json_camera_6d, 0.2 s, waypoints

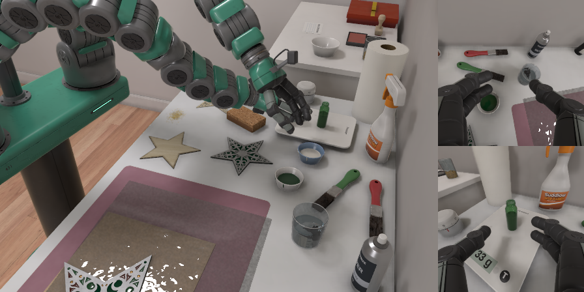R 232 -111 1114, 92 17 36, 20 60 -77, 60, tips 0 -39 145, 12 38 147, -12 38 147. L 165 -53 841, 53 85 0, -54 34 -77, 55, tips 0 36 146, 12 -35 147, -12 -36 147. Camera 678, 0 -80 -61
{"right": {"position": [0.232, -0.111, 1.114], "rotation": [0.348, -0.781, -0.519, 0.197, 0.602, -0.774], "gripper": 0.060, "thumb": [0.000, -0.039, 0.145], "index": [0.012, 0.038, 0.147], "middle": [-0.012, 0.038, 0.147]}, "left": {"position": [0.165, -0.053, 0.841], "rotation": [0.653, -0.407, -0.638, -0.539, 0.341, -0.770], "gripper": 0.055, "thumb": [0.000, 0.036, 0.146], "index": [0.012, -0.035, 0.147], "middle": [-0.012, -0.036, 0.147]}}

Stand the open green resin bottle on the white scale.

{"right": {"position": [0.205, -0.127, 1.094], "rotation": [0.435, -0.766, -0.473, 0.205, 0.596, -0.776], "gripper": 0.061, "thumb": [0.000, -0.039, 0.145], "index": [0.012, 0.039, 0.146], "middle": [-0.012, 0.039, 0.146]}, "left": {"position": [0.165, -0.054, 0.841], "rotation": [0.653, -0.408, -0.638, -0.538, 0.342, -0.770], "gripper": 0.055, "thumb": [0.000, 0.036, 0.146], "index": [0.012, -0.035, 0.146], "middle": [-0.012, -0.036, 0.147]}}
